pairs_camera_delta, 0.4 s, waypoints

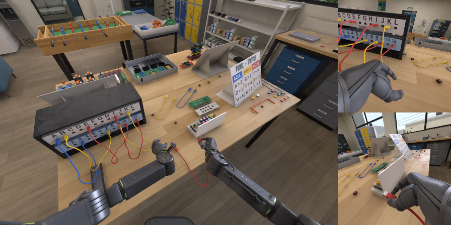R 174 155 727, -49 2 87, 76 -48 44, 4, tips 13 28 104, 13 51 105, 6 37 52, -8 35 47, -18 35 43. L -39 171 767, 31 -5 95, 90 32 -28, 17, tips 12 -18 104, 13 -60 105, 6 -36 62, -8 -33 55, -18 -33 50. Base. Head 0 48. Camera 743, 0 -67 -75

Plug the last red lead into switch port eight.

R: position x=+0 y=+0 z=+0 grip=-4 thumb thumb_x=+2 thumb_y=+11 thumb_z=-3 index index_x=+2 index_y=-11 index_z=-4 middle middle_x=+0 middle_y=+0 middle_z=+0 ring ring_x=-1 ring_y=+1 ring_z=+0 little little_x=+0 little_y=+0 little_z=+0 | L: position x=+3 y=-11 z=-8 rotation rx=-0.2 ry=+16.0 rz=+17.6 thumb thumb_x=+0 thumb_y=+0 thumb_z=+0 index index_x=+0 index_y=+0 index_z=+0 middle middle_x=+0 middle_y=+0 middle_z=+0 ring ring_x=+0 ring_y=+0 ring_z=+0 little little_x=+0 little_y=+0 little_z=+0 | base forward=+0 left=+0 turn_left=+0.0
